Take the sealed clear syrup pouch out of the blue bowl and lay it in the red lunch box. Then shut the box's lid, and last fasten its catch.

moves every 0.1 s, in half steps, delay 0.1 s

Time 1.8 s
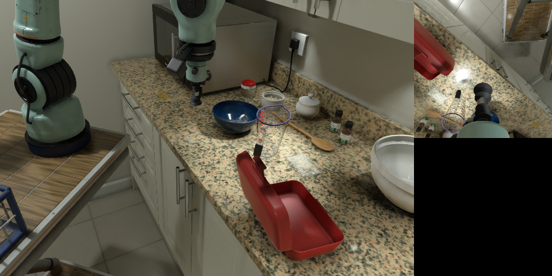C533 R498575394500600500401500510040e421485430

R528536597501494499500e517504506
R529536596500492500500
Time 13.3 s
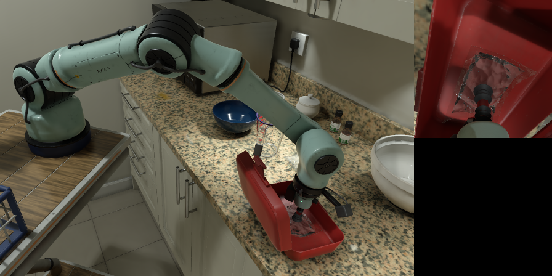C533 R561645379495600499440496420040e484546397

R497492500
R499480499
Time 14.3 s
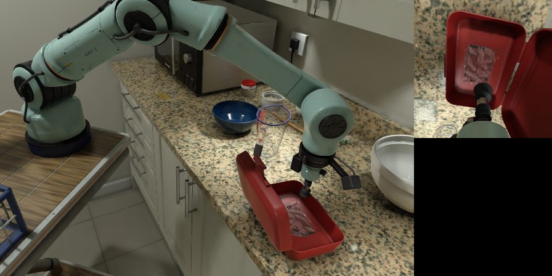C533 R559618374502600501423502436040e475531398

R492460483502520496500
R495474489502514496500
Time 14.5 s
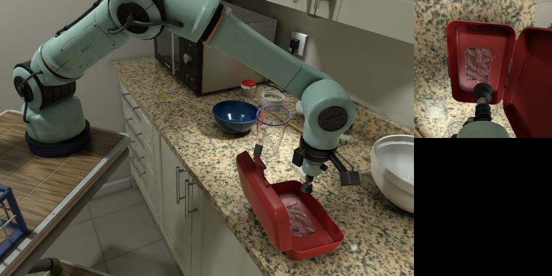C533 R558612372504600501417504444040e473528398

R496484493500508497500
R497492497
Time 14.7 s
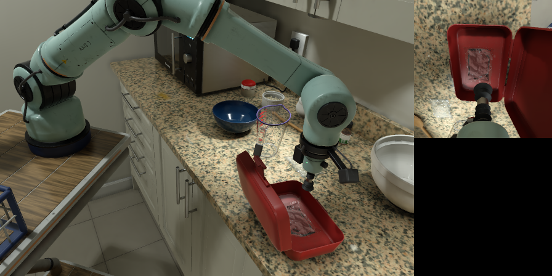C533 R558610370505600502415505448040e472526397

hold
hold
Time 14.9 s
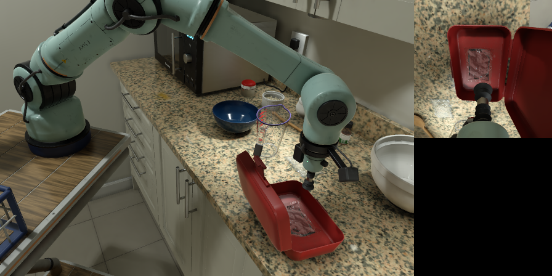C533 R558610370505600501415505448040e471526398

hold
R490488490500502497500
R481476477503502494500
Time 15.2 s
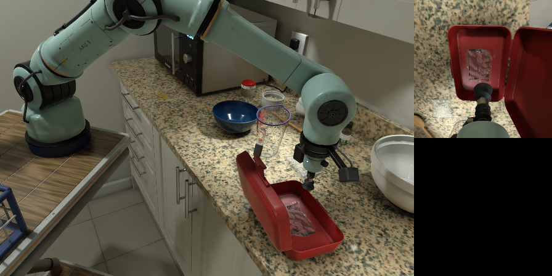C533 R558610370505600501415505448040e471526398

R470460459503500492500
R459450448505498487500
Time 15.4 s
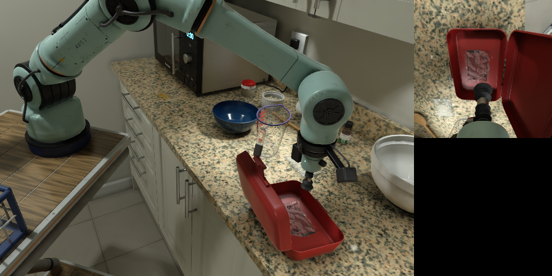C533 R555607367508600503414508449040e469524396

R438450443505500485500
R420458441506500483500
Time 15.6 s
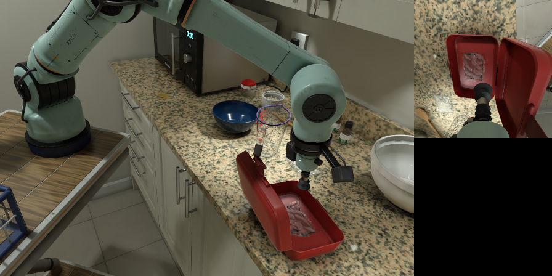C533 R550601361513599504415513448040e464520394

R405474449506500483500
R402492460506500483500
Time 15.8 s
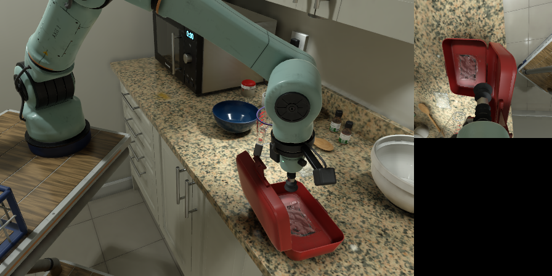C533 R541597355520598506416520449040e455514391

R417522470505500485500
R441552478505498487500
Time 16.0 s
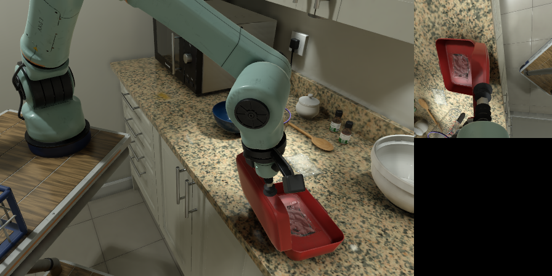C533 R530598351526596508418526449040e446508389

R478568491505500490500
R510564505503500492500
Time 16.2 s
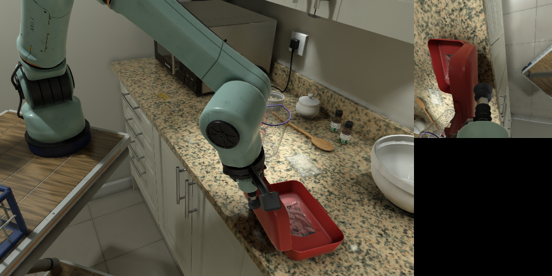C533 R525605349530595509419531450040e441508386

R542534518
R564500528499500501500
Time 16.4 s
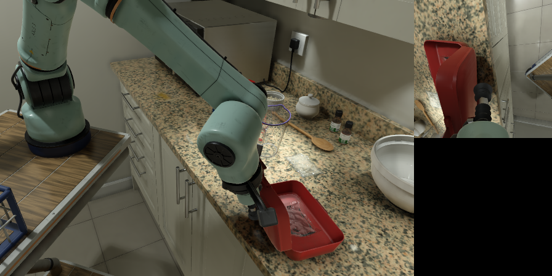C533 R528611351532594510420533450040e443511384

R579488541497500508500
R585494555495500515500
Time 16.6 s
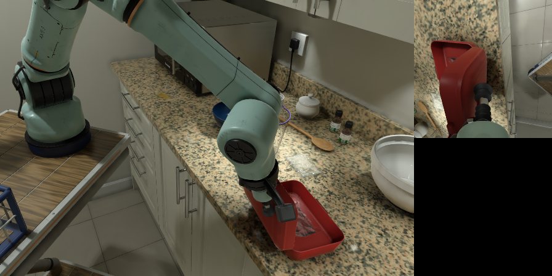C533 R536611354531595510420531450040e448513385

R581508566494500520500
R575524572492500521500
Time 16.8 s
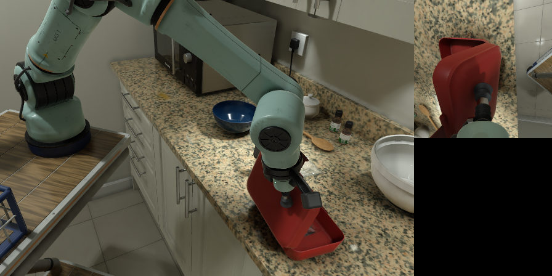C533 R546611360524597508418525449040e456516389

R570540572492500521500
R564550569492500521500
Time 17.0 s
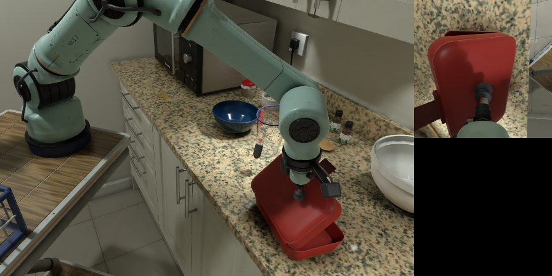C533 R555614368516599506416517448040e465521394

R555554558492500518500
R544556547494500517500
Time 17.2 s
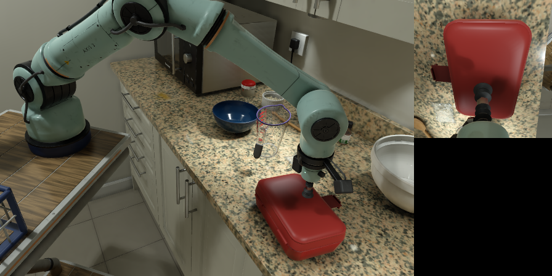C533 R562620375508600503415508448040e474528399

R529546531495500513500
R514532517
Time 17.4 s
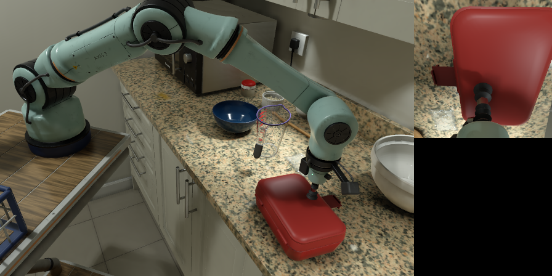C533 R567627380502600501415502448040e481536403

R503514506499500501500
R499504501
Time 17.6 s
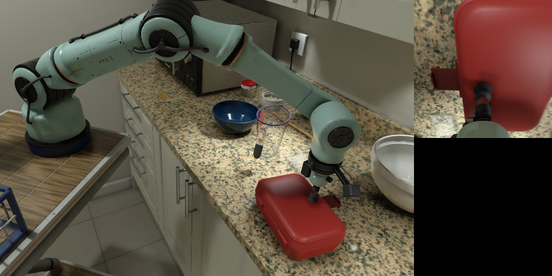C533 R568630381500600500415500448040e484540404

R499498499
hold
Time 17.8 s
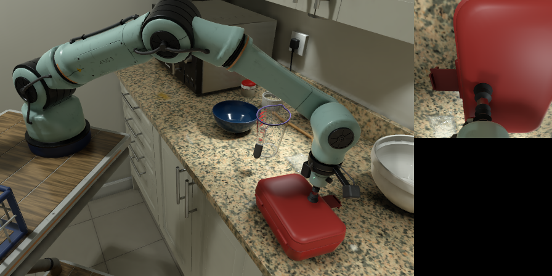C533 R568630382500600500415500448040e485541405

R500496500
R510490505
R522482509500502500500
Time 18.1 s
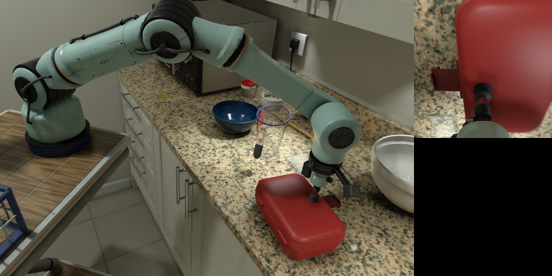C533 R568630382500600500415500448040e485541405

R539484513
R550494516
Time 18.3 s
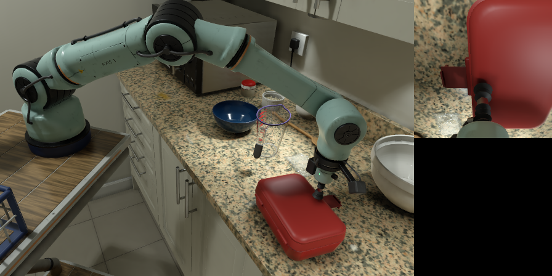C533 R572628383500600500414500449040e486543406

R552506517
R543518514
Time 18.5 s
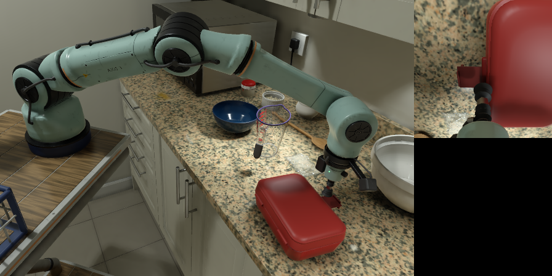C533 R578628385500600500414500449040e489549408

R527530511
R513538505
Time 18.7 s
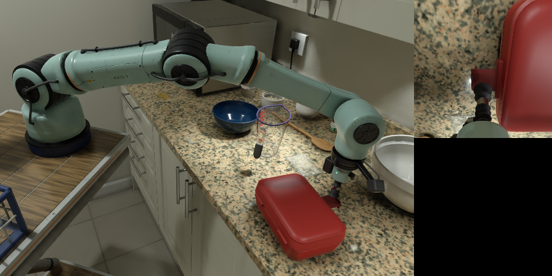C533 R583631386500600500414500449040e493557410

R504536502
R497532500
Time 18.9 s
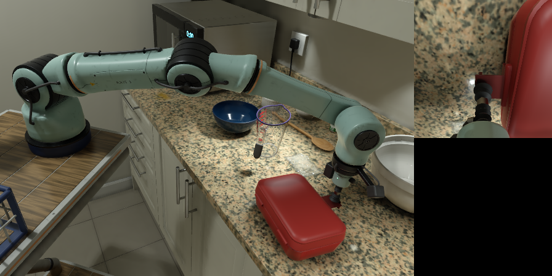C533 R584635387500600500414500449040e495562411

R492526497
R490522495
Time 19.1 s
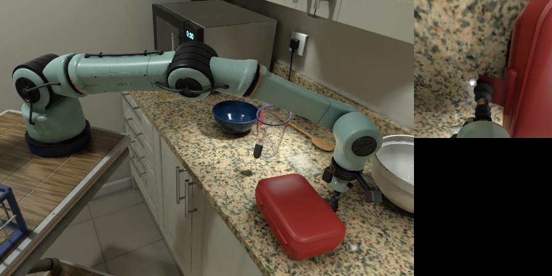C533 R584638387500600500414500448040e495564411

R487516495
R487510495
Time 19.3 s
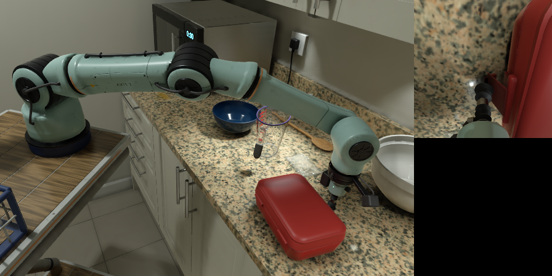C533 R583641386500600500414500449040e495564410

R487504495
R489500497
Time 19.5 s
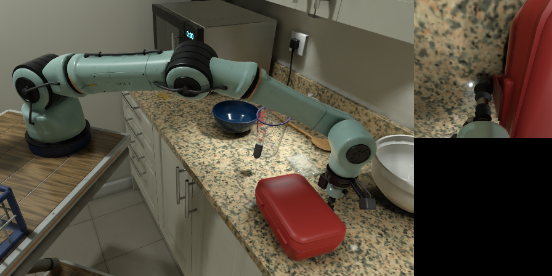C533 R582642386500600500414500449040e494563410

hold
R497494500
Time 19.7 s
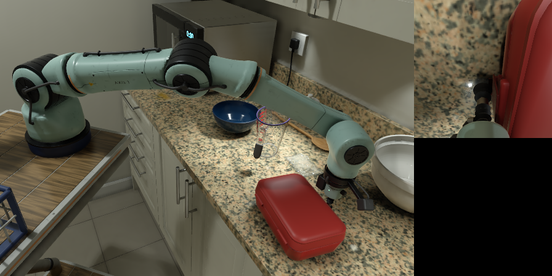C533 R581642386500600500414500449040e494562409

R504488502
R508478503
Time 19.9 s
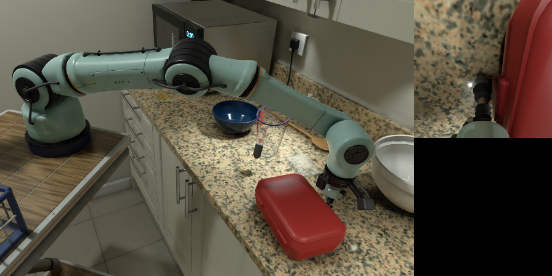C533 R581642386500600500414500449040e494562409

R507458502
R501436501
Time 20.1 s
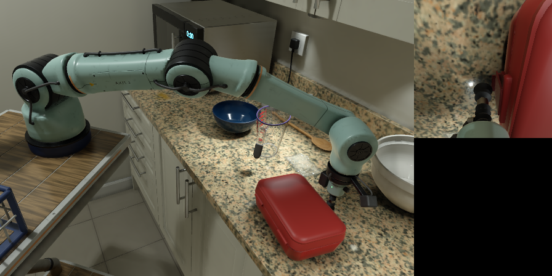C533 R582639386500600500414500449040e494562410

R493416498
R483408497
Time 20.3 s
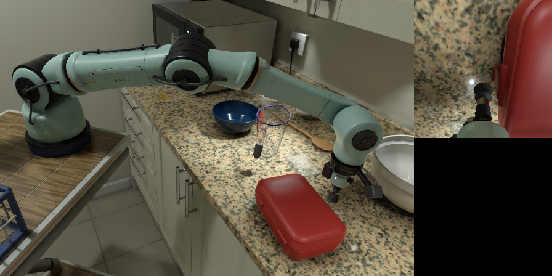C533 R582632386500600500414500449040e494560410

R475406491
R471414489
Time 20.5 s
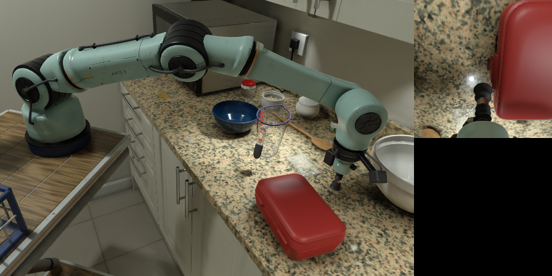C533 R581621386500600500414500448040e492553410

R475434491e476454486
R483458494
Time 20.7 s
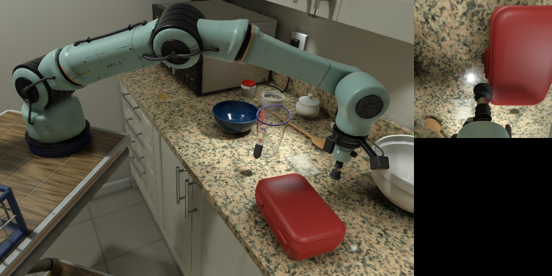C533 R578613385500600500414500449040e488545409

R492480497
hold
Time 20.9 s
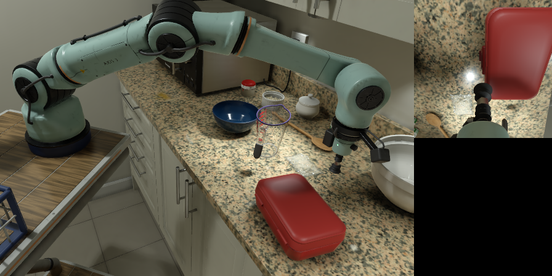C533 R576609384500600500414500449040e486542408

R497496500
hold
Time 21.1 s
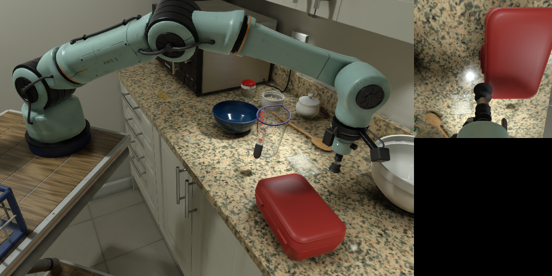C533 R576609384500600500414500449040e486541408

hold
hold
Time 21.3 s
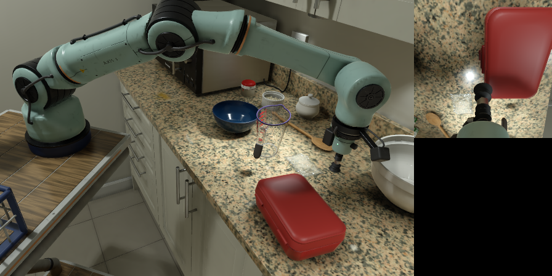C533 R576609384500600500414500449040e486541408

hold
hold
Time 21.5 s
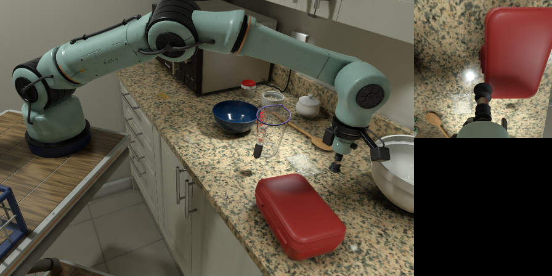C533 R576609384500600500414500449040e486541408

hold
hold
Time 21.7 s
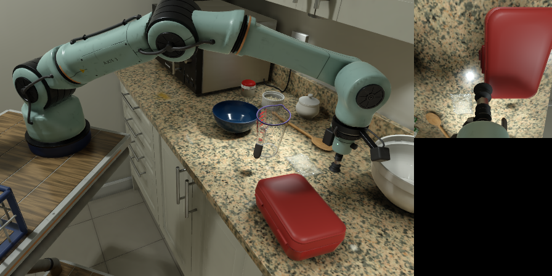C533 R576609384500600500414500449040e486541408

hold
hold
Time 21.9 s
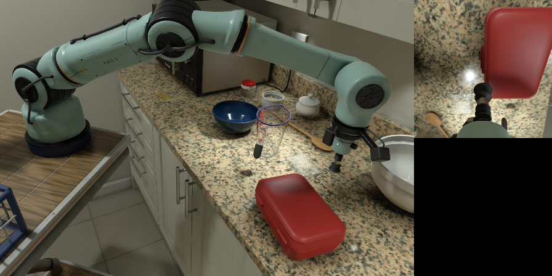C533 R576609384500600500414500449040e486541408

done
